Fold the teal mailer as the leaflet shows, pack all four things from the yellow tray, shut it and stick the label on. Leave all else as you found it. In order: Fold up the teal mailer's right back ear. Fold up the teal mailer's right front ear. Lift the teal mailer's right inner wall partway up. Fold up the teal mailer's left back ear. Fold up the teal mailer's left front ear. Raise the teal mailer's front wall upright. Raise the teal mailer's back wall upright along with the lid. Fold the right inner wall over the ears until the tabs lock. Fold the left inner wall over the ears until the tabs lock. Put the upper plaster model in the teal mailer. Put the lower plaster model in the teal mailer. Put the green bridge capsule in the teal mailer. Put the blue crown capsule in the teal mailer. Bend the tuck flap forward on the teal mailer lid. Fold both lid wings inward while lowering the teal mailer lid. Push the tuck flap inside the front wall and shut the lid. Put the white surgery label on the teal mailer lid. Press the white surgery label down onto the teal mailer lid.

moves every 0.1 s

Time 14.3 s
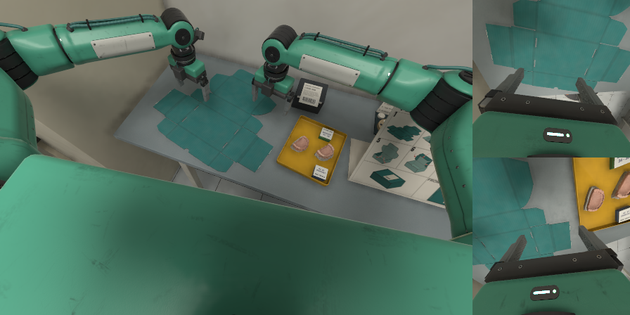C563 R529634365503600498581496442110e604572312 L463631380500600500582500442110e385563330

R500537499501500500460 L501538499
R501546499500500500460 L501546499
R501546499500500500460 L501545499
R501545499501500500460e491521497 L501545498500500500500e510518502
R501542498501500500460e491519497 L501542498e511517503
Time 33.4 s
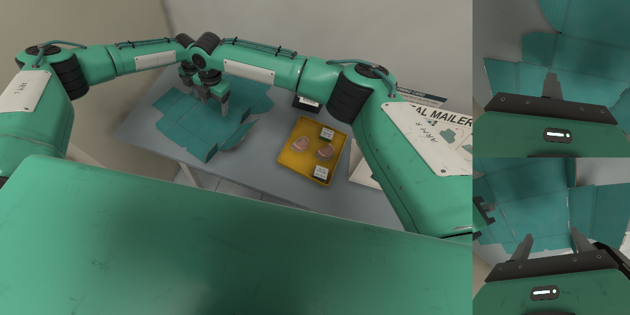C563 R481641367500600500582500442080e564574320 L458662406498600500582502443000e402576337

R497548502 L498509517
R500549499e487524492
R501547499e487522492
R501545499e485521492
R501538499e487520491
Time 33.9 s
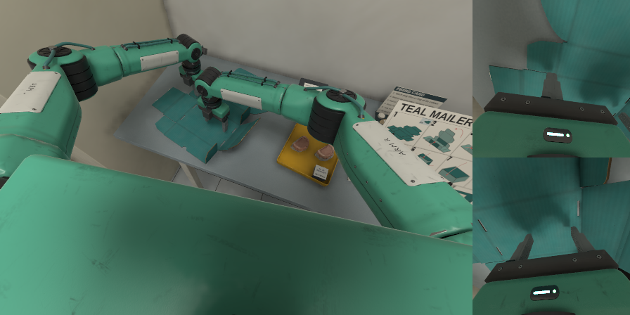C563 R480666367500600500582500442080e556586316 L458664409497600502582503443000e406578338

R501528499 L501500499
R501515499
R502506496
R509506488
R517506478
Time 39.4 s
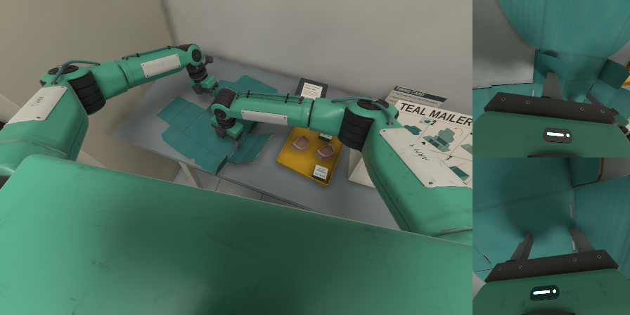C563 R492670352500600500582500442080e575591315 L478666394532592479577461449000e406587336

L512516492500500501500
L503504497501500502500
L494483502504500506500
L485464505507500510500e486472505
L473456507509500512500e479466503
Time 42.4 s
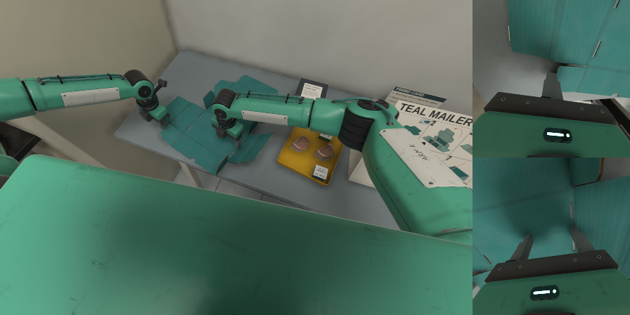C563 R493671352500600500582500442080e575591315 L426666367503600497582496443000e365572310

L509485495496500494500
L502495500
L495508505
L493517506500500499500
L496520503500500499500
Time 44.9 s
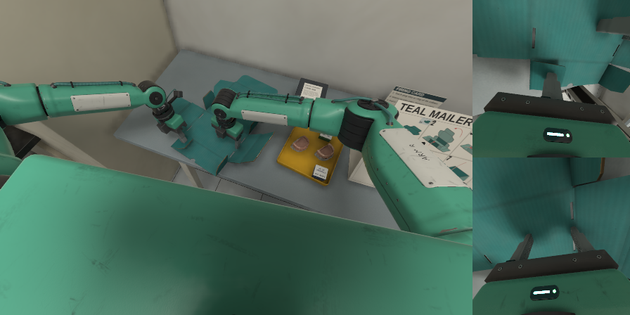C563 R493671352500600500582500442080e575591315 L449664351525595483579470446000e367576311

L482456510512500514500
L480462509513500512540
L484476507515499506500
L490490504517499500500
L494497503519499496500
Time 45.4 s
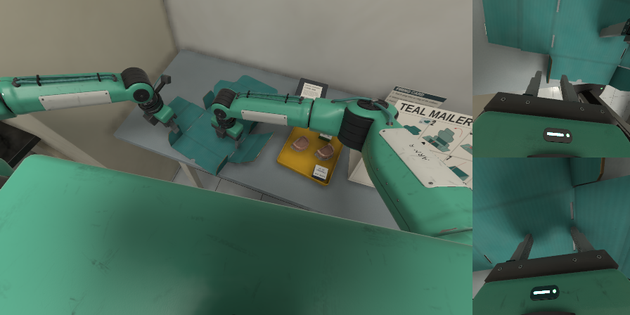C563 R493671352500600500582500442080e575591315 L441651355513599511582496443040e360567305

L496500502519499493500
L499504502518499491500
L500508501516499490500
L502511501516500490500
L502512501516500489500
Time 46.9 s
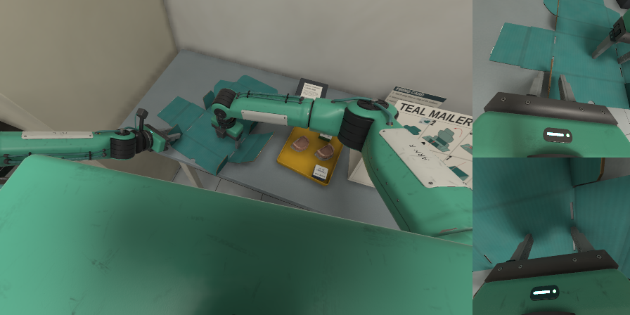C563 R493671353500600500582500442080e575591315 L441661357544564563582500443021e351573285

hold
hold
R501504499
R499495499500497500500 L501498502496500504500
R496481500501494500500 L502497505491501508500
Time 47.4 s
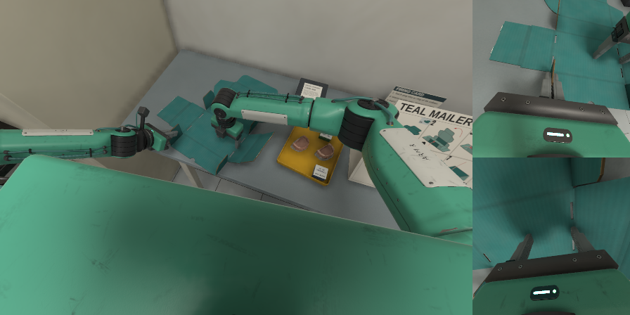C563 R492669352500600500583500445080e575591315 L441661358541568561583500444002e351573285

R494468501501492500460 L503496506487501510500e507489522
R493467497501484500500 L505496506484500511500
R493471492502474501500e501480507 L506496506481500514500
R493476489503467501500e502480506 L507497506478500516500
R494482487503465501500 L507498507477500516500
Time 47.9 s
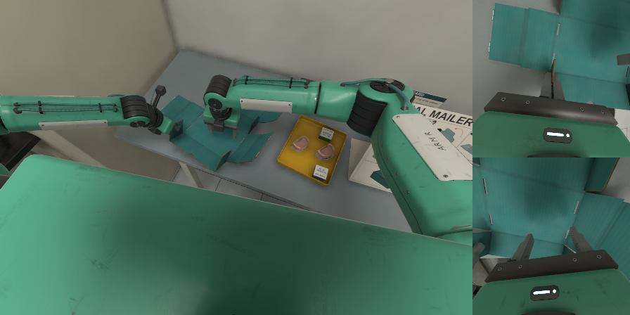C563 R488654349498600504599502484065e576581318 L444659362523591534582501443002e357568299

R494486486503465501500 L507499507478500516500
R494487486503465500500 L507501507478500516500
R494487487504465500500e502487503 L507502507478499516500
R494487486504465501500e503486503 L507503508478499516500
R494487486503465501500 L507505508478500516500
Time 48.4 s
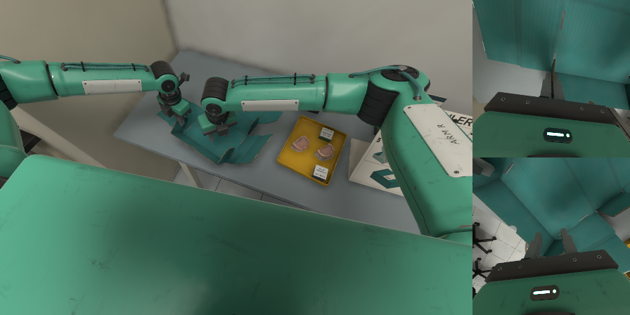C563 R485648342493599508588502548040e578574320 L447659366496600494582500443002e375569321

R494488486503465500500 L507506508479500516500
R494496487503468500500 L507507507479499516500
R495509488503472500500 L507508507479499516500
R497522491502481500500 L506509506479500516500
R500529496500492501500e496515497 L505510505480500515500e560517522
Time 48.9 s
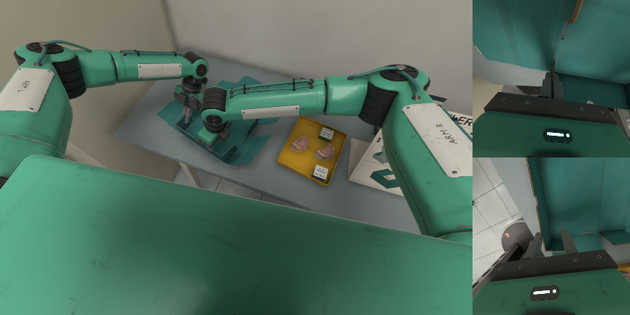C563 R482650337489599508556499583040e578574320 L450661370471586458582500443002e402575337

R501532498e495516497 L504508503486500511500
R501533499500500500460 L503504500494500505500
R500524498
R500510498
hold
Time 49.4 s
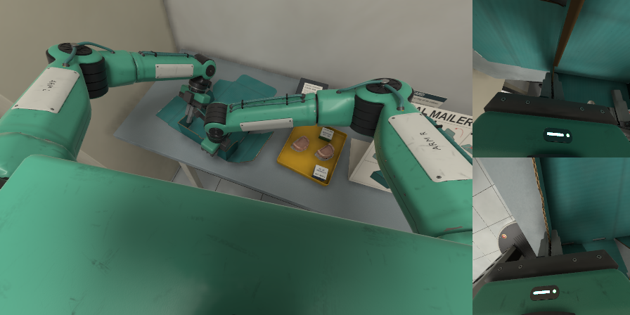C563 R482664337489599508555500583003e576581318 L451663371463577448582500443002e413578341

L500501499500500500533
R501500499
R500502499
L506489506
L515471519501502499465
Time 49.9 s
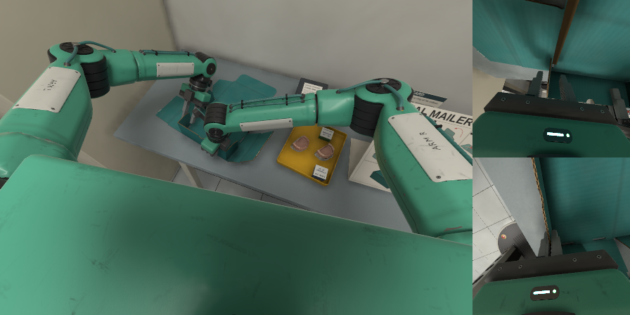C563 R482664337489599508555499583002e576581318 L452660374463577448582500443035e414578341

R501502499 L521465529501510495500
L521471532502521490500
L519481531503528486500e516484507
L517487528503532484500
L516491525503533484500
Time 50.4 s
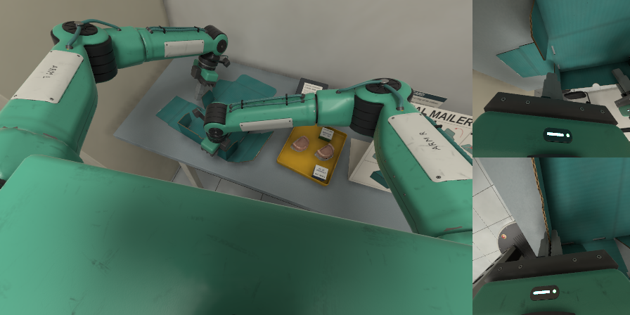C563 R482664337489599508555500583002e576581318 L462649390463587468548488413000e421569345

L516493524503533484500
L516493524504533483500
L517493523503532483500e498493501
L518493523503532484500
L519493523503532484500
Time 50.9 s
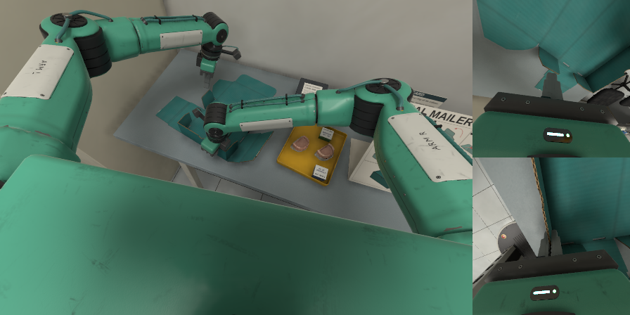C563 R482664337489599508555499583002e576581318 L471645403479597491486488402000e419566345

L519498523504533483500
L518505522504533483500
L514522516503526487500
L509540509501515492500e515525499
L504538503501507497500e514520499
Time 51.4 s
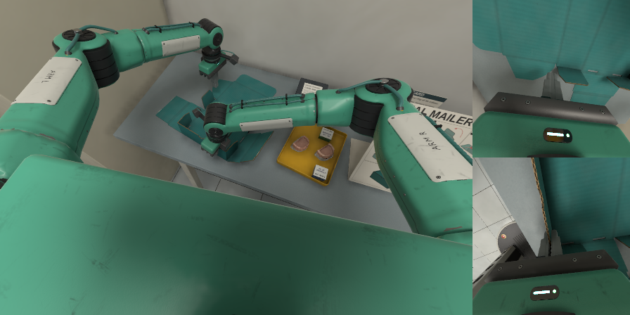C563 R482664337489599508555499583002e576581318 L478657412499600499444499417000e420573344

L501519499501502499500
hold
L500499498
hold
L496499495500499500500
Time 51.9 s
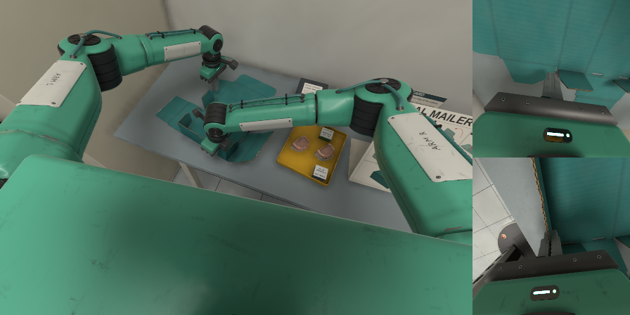C563 R482664337489599508555499583002e576581318 L478659412500600500443500418000e421575344

L489500489500498500500
L485495484500498500500
L486486482
L487483479501500500500
L487483477503500498500
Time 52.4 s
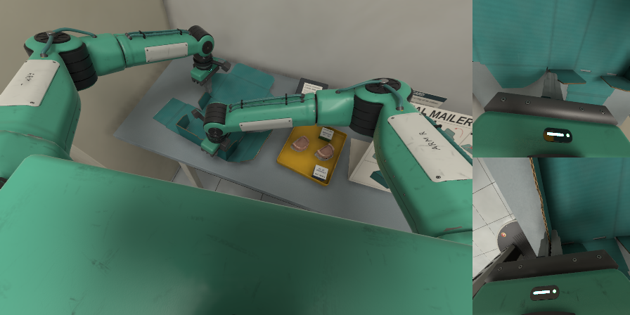C563 R482664336489599507553500585003e576581318 L471654404501600503445503417000e408572341

L484487475506500496500
L482492472508500494500e457493481
L482497470508500494500
L482503470508500494500
L483508473506500495500
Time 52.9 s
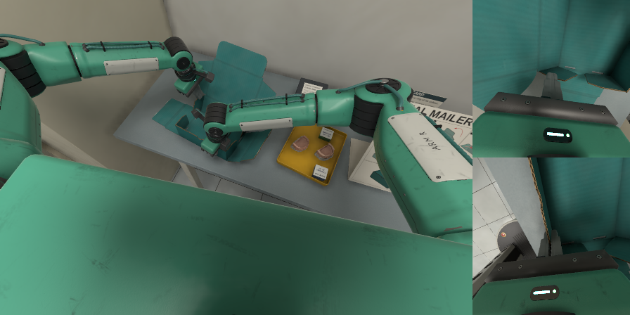C563 R482664337488599507552500585003e576581319 L462650391512597519446523419000e386568331

L485511476503500498522
L488511481498500501500
L490508484493500504540
R502502501 L492502487490500506526
L493499488490500507530
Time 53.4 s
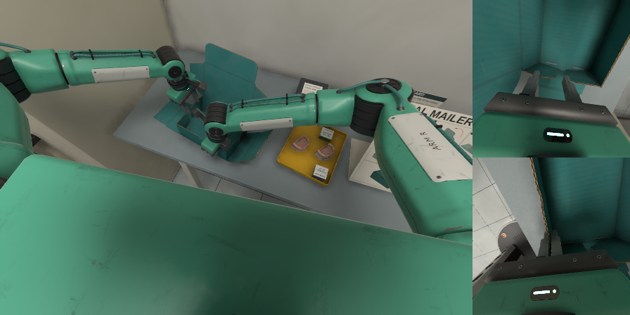C563 R482663337488599507554500584003e576581318 L457652383508599511445514418059e380568326

L493500487490500507500
L492501486491500507500
L494504490493500505495
L497509494496500503481
L499510497
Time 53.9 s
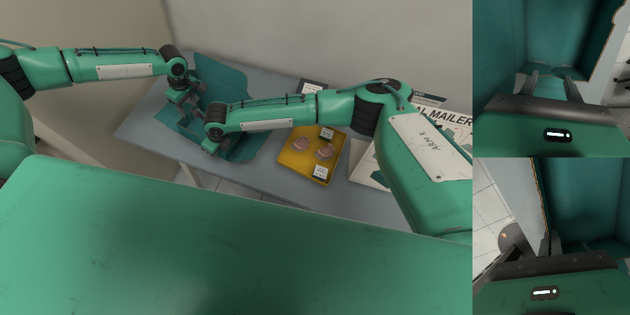C563 R482664337488599507554500584002e576581319 L454653379500600501445501417054e382568328

R502502500500502500538 L499507497
hold
hold
hold
hold
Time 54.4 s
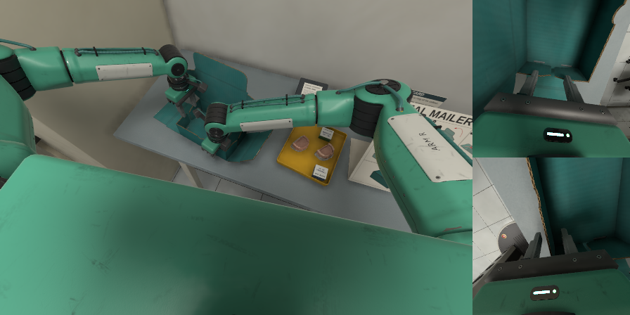C563 R482664337488599507555500584040e576581318 L454653378500600501445501417054e382568328

R500485499
R500462499501501500460
R505451498499509502500
R512455495497520505500e524482500
R517467494496529506500e528489497
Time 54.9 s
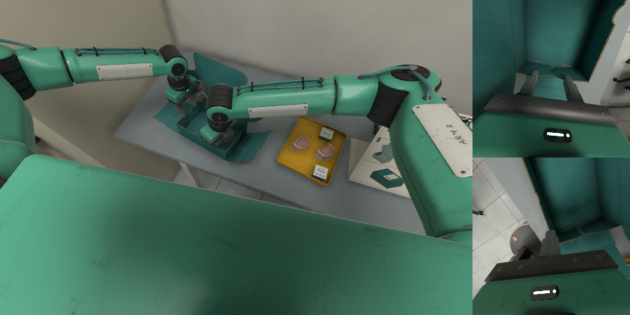C563 R485645336486599508570504571000e583574319 L454654378500600501445501417054e382568328

R519478492495534507500
R519485492494535507500
R519487492495535507500
R520488492495535507500
R520488492495535508500e529507487
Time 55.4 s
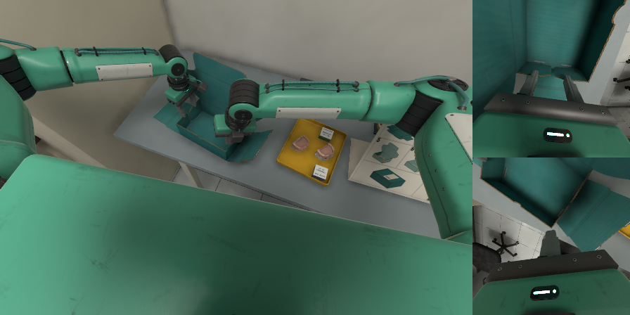C563 R495637332478597510597520514000e598576315 L453653379500600501445501417054e382568328

R522488493495536508500e530506486
R525489492495536508500e531509483
R531492491496534509500e539513476
R539495491497531511500e547513467
R547502491499523512500e553511458
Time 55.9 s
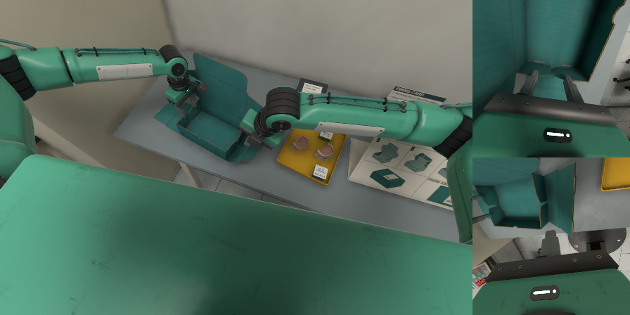C563 R512633328470593519582535454000e617581303 L453654378500600501445501417054e382568328

R550509493503512510500
R545519496505504509500
R535530500505500508500
R517540504504500506500 L499507497
R496547509503500504500e495524491
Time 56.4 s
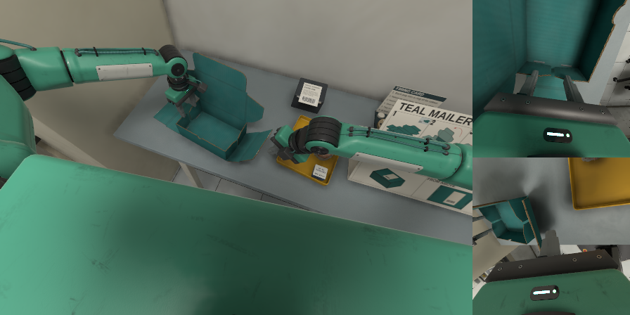C563 R529648328458586528572550452000e638589280 L453654379500600501445500417054e381568328

R488537509
R492518504
L499507497
hold
hold
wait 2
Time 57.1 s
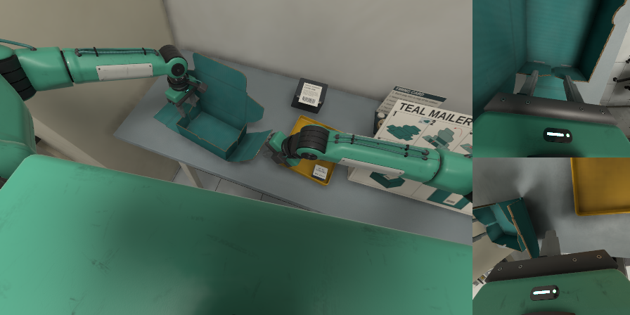C563 R526656330457586528572551453000e635594280 L453654379500600501445500417054e381568328

R499499500
hold
hold
R498498501
R488489508501499502500
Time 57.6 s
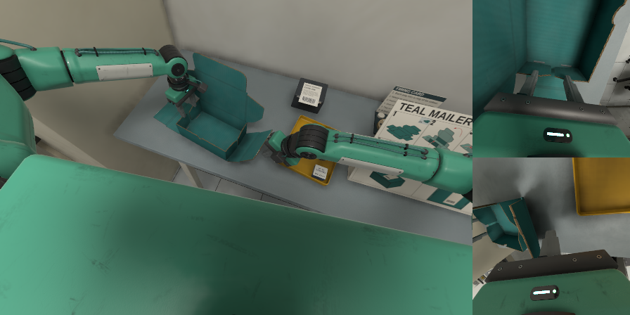C563 R525655331457586528572552453000e635594281 L453654379500600501445500417054e381568328

R478480515501498503500
R473477518500498500500
R472478518498498496500e473488535
R472481518496499493500e466485539
R471483518494500491500e461485539
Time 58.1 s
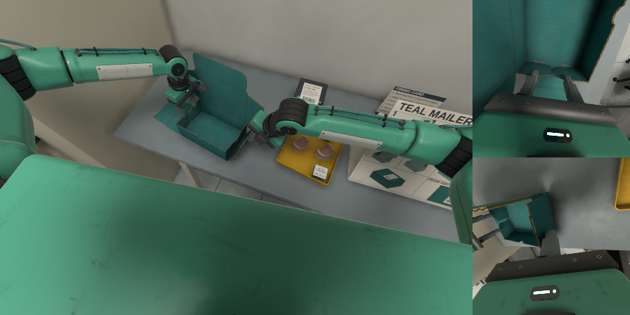C563 R511644340461589524576546453000e623590295 L453654378500600501445500417054e381568328

R471487517493500490500e457486537
R473491516493500489500e454486534
R476496515493500488500e455487529
R479500513493500488500e455488525
R483503510493500488500
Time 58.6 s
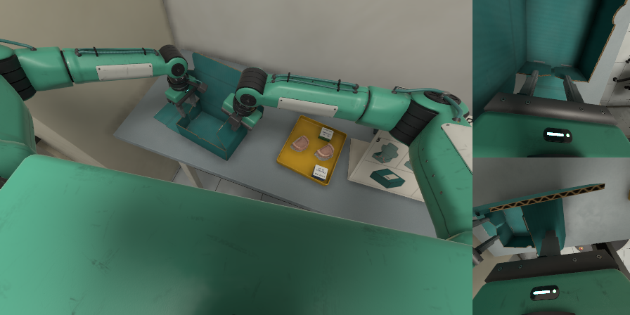C563 R498642348481598511583522449000e599582312 L453654378500600501445500417054e382568328

R487504507493500488540
R495506503494500489500
R502508498495500491540
R507510495497500495540
R509513495499500499532
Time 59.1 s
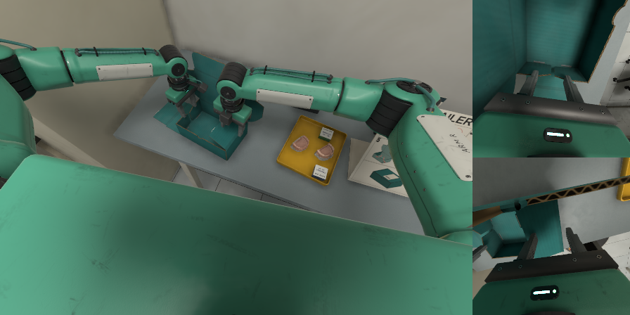C563 R497645349497600502585504448060e586580317 L454654378500600501445500417054e382568328

R509514494501500502500
R509512494502500503500
R506507496
R503504498501500501500
R501505500504500506500
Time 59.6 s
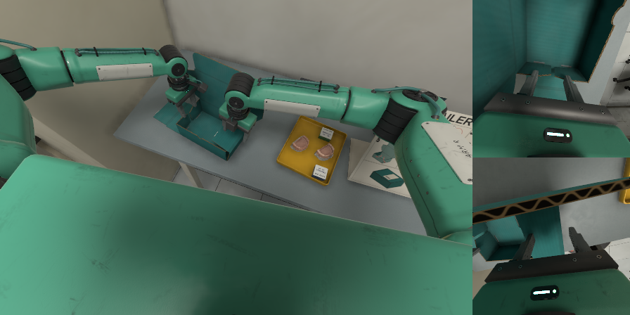C563 R500650347492600505585509448072e591584315 L454654378500600500445500417054e382568328

R500508500507500511492
R501508499508500513500e523512487
R500506500508500512486
R495503503504500507500
R491503505500500501496
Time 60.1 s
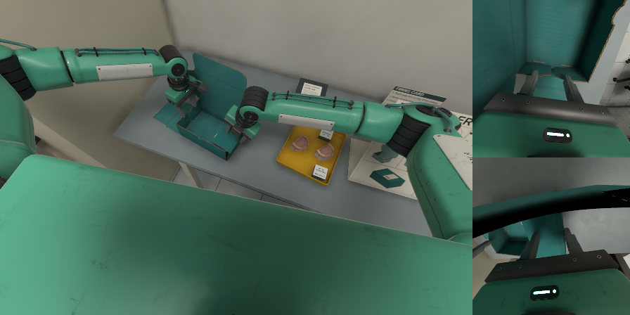C563 R498653348474595516581530450048e600589309 L453654378500600501445500417054e381568328

R493509504495500493500
R498517501492500486494
R503522501494501480500
R505524503499501478492
R508516504507501482500e473493509
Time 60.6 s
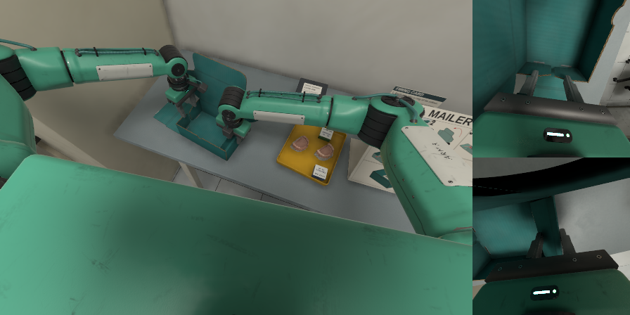C563 R499662350504599509585502448035e585588315 L454654379500600501445500417054e382568328

R509509506514501486490e484493506
R510503505519501488500e489492505
R509501503520500488490 L500507497500500500500
R510501501520500487500
R511502500519501487490
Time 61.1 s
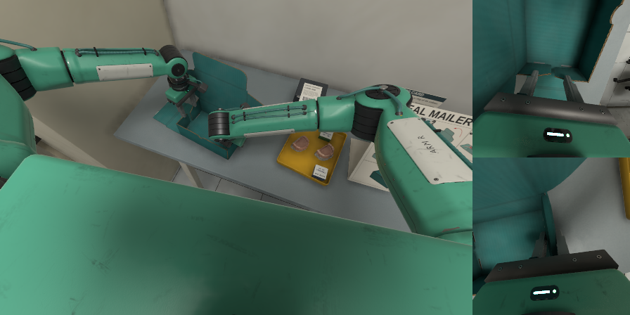C563 R502663351523588542586502448017e578584318 L454654379500600501445501417054e382568328

R509509500512501490490
R506516500504501495492
R505517500500501498494
R504514501499502499495
R504513501499502499495
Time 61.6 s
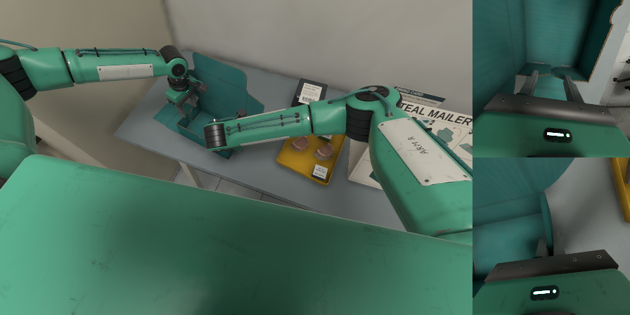C563 R503664352529583549586501449009e574585318 L453654379500600501445501417054e382569329

R504513501499502500495
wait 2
R504518501e497507498
R503524501e495510497
R502529502
R502531502500502500510
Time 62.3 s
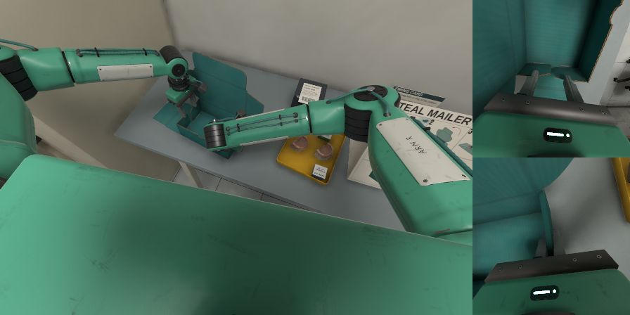C562 R503666352528583548586500449010e573585319 L453654380500600501445501417054e382569329

R502528502501503500504
R502524502500503500500
hold
hold
hold
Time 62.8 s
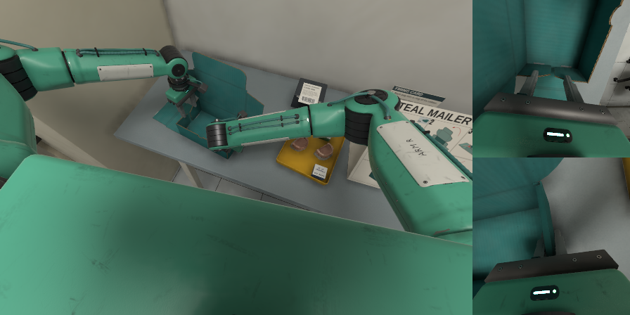C562 R502668352525586545586502449014e574587318 L453654379500600501445501417054e382569329

hold
hold
R504505505 L498490498e498492500
R504494505505503495486 L498476498499497500460
R504493504 L499478501500484500460
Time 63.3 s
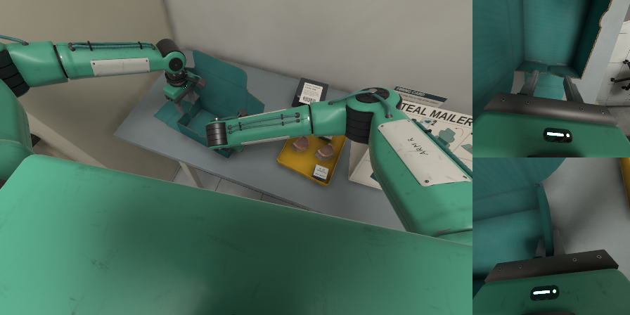C563 R503667351526585545586501448010e575586317 L453649378500600500446500416053e381565327

R505495501504501497500 L499490500500471500460
R516497505503497498500 L499498498500464500469
R528498512502494499500e524488500 L498500499500462500500e500501500
R534499515501492500500e531486499 L498502501500462500500
R535499516500492500500e533487497 L498502502500463500500
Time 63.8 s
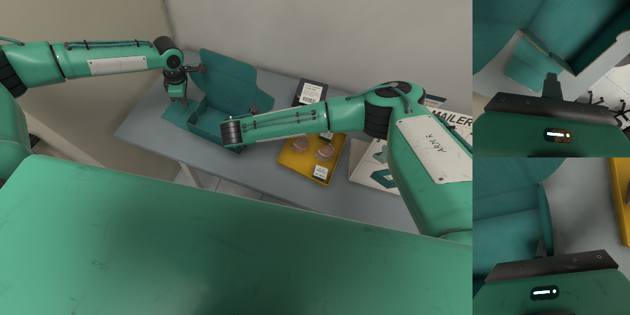C563 R514666357524583550590500456009e583582317 L452648378500600500512500401000e380566326

R534500515500492500500e531488496 L497503501500463500500
R534499515500492500500 L496503500500462500500
R534499515500492500500 L497504500500462500500
R534499515500492500500 L497504501500462500500
R534500516501492500500e527489492 L497505502500462500500
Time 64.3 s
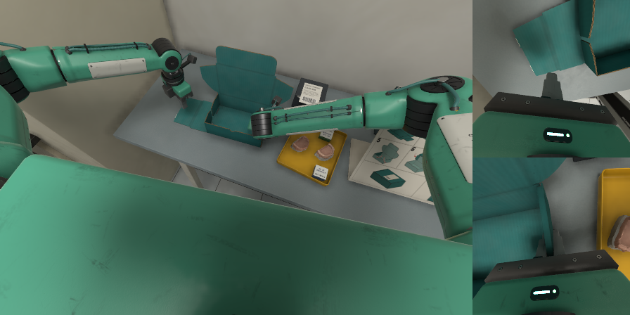C563 R532666366516583553596500470009e600575313 L450650379500600500574500433000e379568325

R534500515501492500500e525488492 L496508502500463501500
R534499515500492500500 L496511503501463501500
R532500514500493500500 L496516505501465501500e506507503
R521503509501496500500 L494531509501475501500e511511506
R507506502 L493543512501487502500
